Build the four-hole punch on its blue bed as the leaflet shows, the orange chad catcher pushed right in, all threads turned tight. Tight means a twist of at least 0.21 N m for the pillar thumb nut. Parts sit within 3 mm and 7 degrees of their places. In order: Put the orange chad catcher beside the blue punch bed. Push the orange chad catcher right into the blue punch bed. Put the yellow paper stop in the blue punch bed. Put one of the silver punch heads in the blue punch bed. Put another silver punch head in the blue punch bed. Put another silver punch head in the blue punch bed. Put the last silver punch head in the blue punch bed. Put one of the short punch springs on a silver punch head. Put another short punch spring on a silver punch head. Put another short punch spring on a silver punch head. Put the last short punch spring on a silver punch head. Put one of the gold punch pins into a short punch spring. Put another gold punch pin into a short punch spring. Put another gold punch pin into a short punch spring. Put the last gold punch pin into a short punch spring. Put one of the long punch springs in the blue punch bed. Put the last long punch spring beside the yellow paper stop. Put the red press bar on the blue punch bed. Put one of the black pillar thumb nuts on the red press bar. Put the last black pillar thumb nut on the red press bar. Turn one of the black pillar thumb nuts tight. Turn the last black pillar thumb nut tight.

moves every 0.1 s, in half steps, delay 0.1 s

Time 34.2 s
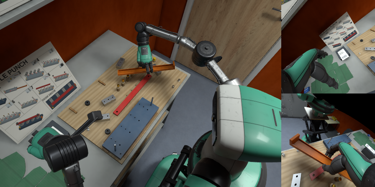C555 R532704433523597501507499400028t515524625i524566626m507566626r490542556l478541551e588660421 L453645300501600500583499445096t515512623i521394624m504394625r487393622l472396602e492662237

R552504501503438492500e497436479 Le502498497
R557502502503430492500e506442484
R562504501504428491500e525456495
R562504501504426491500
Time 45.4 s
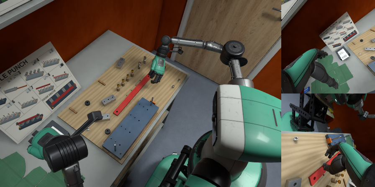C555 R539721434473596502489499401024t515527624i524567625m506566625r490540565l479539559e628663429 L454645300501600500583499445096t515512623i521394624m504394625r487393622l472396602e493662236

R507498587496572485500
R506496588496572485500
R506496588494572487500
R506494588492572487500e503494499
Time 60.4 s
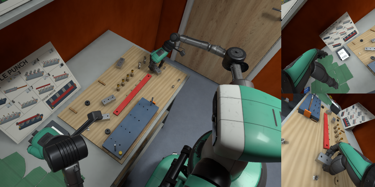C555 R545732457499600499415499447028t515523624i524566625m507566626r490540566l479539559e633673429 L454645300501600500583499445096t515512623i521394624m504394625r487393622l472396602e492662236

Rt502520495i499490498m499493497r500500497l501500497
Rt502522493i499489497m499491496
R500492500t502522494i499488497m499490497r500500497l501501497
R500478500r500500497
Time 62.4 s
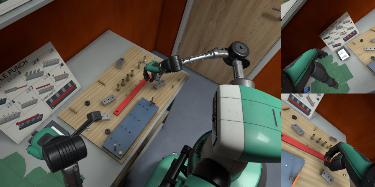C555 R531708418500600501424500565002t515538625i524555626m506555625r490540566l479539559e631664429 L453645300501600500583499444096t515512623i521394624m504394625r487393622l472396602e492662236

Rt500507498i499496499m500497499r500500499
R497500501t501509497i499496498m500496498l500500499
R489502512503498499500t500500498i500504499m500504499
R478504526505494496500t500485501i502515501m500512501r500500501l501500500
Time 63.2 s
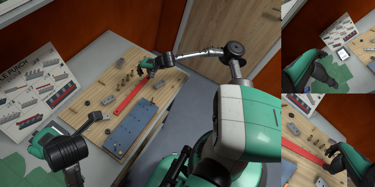C555 R523710427505600505420501560033t515523625i524570625m506571626r490540566l479539559e624664429 L454645300501600500583499445096t515512623i521394624m504394625r487393622l472396602e492662236

R411520597518478491500m500502500
R412518600520478492500
R412522600520478492500
R414524596522478493500
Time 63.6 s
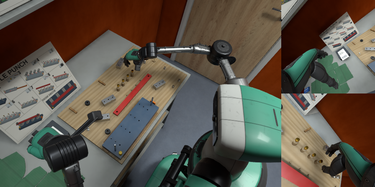C555 R504715449511597520411501545041t515519625i523575625m506575625r490540566l478539560e603664427 L454645300501600500583499445096t515512623i521394624m504394625r487393622l472396602e492662236

R423532583518482495500e414518471
R439538565516486498500e430522472
R466540540510492499500e456520480
R486534517
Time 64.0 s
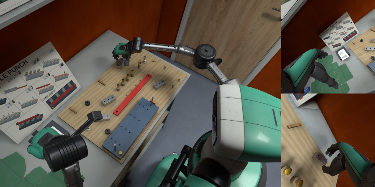C555 R490722465512594531406501534041t515519625i523575625m506575625r490540566l478539560e588668422 L453645300501600500583499445096t515512623i521394624m504394625r487393622l472396602e492662236

R498518503
hold
hold
R500500500
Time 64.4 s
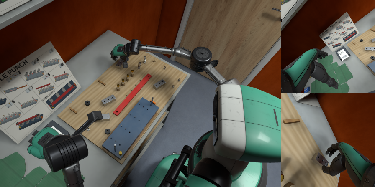C555 R489725466512594532406500534041t515519625i523575625m506575625r490540566l478539560e588669422 L454645300501600500583499445096t515512623i521394624m504394625r487393622l472396602e493662236

R502508501
R503516502
R503524502502498501500
R502526501
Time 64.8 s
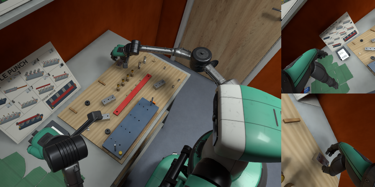C555 R489727466512594532406500534041t515519625i523575625m506575625r490540566l478539560e588671422 L454645300501600500583499445096t515512623i521394624m504394625r487393622l472396602e493662236

R502526501
R500518500
R500512500
hold
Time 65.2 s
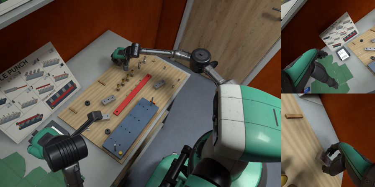C555 R489732467511594533406499533041t515519625i523575625m506575625r490540566l478539560e588673422 L453645300501600500583499445096t515512623i521394624m504394625r487393622l472396602e493662236

hold
hold
Rt500506500i500495500m500495500
hold
Rt500506500i500495500m500495500
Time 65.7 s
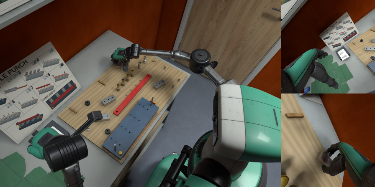C555 R489732467511594533406499533039t515520625i523574625m506574625r490540566l478539560e588673422 L453645300501600500583499445096t515512623i521394624m504394625r487393622l472396602e493662236

Rt500505500i500495500m500495500
Rt500505500i500495500m500495500
Rt499500500i500498500m500495500
Rt500508498i500497499m500497499r500500499l500500499
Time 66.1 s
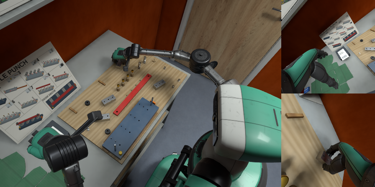C555 R489732467511594533406499533027t515525625i524568626m506568626r490540566l478539560e588673422 L453645300501600500583499445096t515512623i521394624m504394625r487393622l472396602e493662236

Rt501517495i499494498m500494497r500500497l501500497
Rt502524492i499491497m500491495
Rt502522493i499490497r500500497l501501497
R500490500i499489497m499489496r500500497
R500476500r500500497l500500498
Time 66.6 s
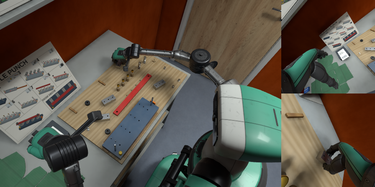C555 R489732467511594533406499533025t515528624i524567625m507567625r490540562l479540556e588673422 L453645300501600500583499445096t515512623i521394624m504394625r487393622l472396602e493662236

R501454498r500500497l500500498
R502436497500502500500
R506426480500512500500r500501497l500501498e505460503
R511428452500526500500
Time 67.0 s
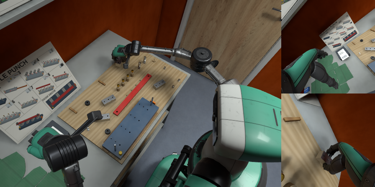C555 R489725467511594533406499533025t515527624i524567625m506567625r490540559l479540554e589670422 L453645300501600500583499445096t515512623i521394624m504394625r487393622l472396602e493662236

R517446420500542500500
R525470394500558500500r499501498l500501498
R529492377498568499500
R531498371499572497500e451482469
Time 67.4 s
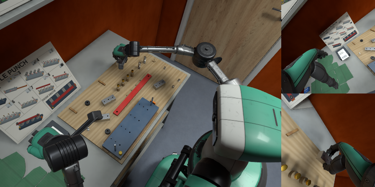C555 R494714449521594528421499562025t515527624i524567625m506567625r490542557l478541551e588662421 L454645300501600500583499445096t515512623i521394624m504394625r487393622l472396602e492662236

R531498371501574498500e442482461
R532498370501574498500
R532500370499574497500e435498449
R532498370498572499500e434482441
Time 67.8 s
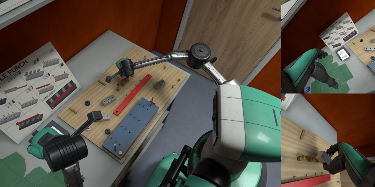C555 R499714427530594517455498589025t515527624i524567625m506567625r490542556l478541551e579659416 L453645300501600500583499445096t515512623i521394624m504394625r487393622l472396602e492662236

R534498371499572497500e438464432
R535498372499572497500e445456427
R535494372499574497500e450456423
R535496372500574500500e458456423
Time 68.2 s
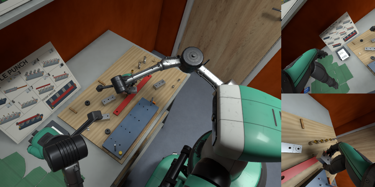C555 R507713398535594499509498600025t515527624i524567625m506567625r490542556l478541551e565651400 L453645300501600500583499445096t515512623i521394624m504394625r487393622l472396602e492662236

R534506381498568499500e465468433
R527514398498560499500e475488452
R520528427498544499500e478512471
R511534462e485520487
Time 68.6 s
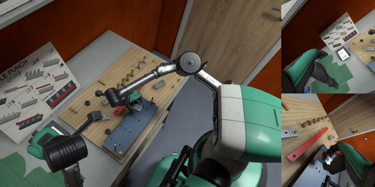C555 R512714377531594486547498588025t515527624i524567625m506567625r490542556l478541551e561647391 L453645300501600500583499445096t515512623i521394624m504394625r487393622l472396602e493662236

R504526486498508499500
hold
R501504498
hold
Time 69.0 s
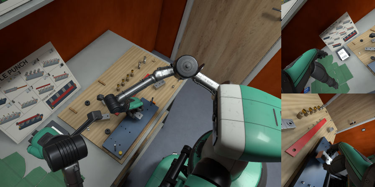C555 R513720372530594482556498583025t515527624i524567625m506567625r490542556l478541551e559650389 L453645300501600500583499444096t515512623i521394624m504394625r487393622l472396602e492662236

hold
R501504498
R501508498499498502500
R501510498
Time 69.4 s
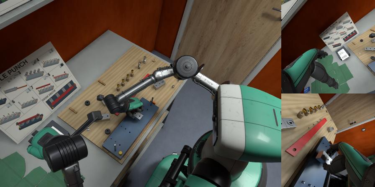C555 R513720371530594482556498583025t515527624i524567625m506567625r490542556l478541551e559650389 L453645300501600500583499445096t515512623i521394624m504394625r487393622l472396602e492662236

R500508500501500503500
R501510498
R501510498
R500514500
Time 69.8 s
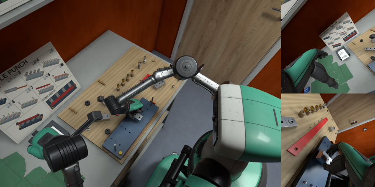C555 R513723371529594482556499583025t515527624i524567625m506567625r490542556l478541551e559652390 L453645300501600500583499445096t515512623i521394624m504394625r487393622l472396602e492662236

R500516500
hold
hold
R500500500
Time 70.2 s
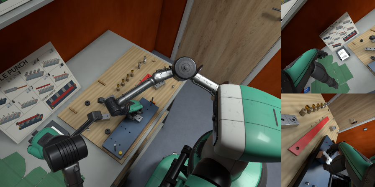C555 R513725371529594482556498583027t516526625i524568625m506568625r490542556l478541551e558653390 L454645300501600500583499445096t515512623i521394624m504394625r487393622l472396602e492662236

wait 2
Rt501511498i499494499m500495499r500501500
Rt501500500i500499500m500499500r500500499
Rt500499500i500501500m500501500r500499500
Rt500499500i500502500m500502500r500499500
Rt500499500i500502500m500502500
Rt500498500i500503500m500503500r500501500
Rt500493500i500505500m500505500r500500503l500499501
Rt500494500r500499504l500498505
Rm500503500r500499507l500499504
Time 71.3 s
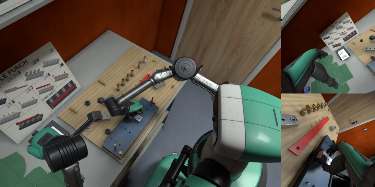C555 R513725371529594482556499583037t515521625i524573625m506573625r490541558l478541552e558653390 L453645300501600500583499445096t515512623i521394624m504394625r487393622l472396602e492662236

Rt500499500
R500492500r500500502l501499503
R500480500r500500502
R495462504500494500500r500500502l501499503
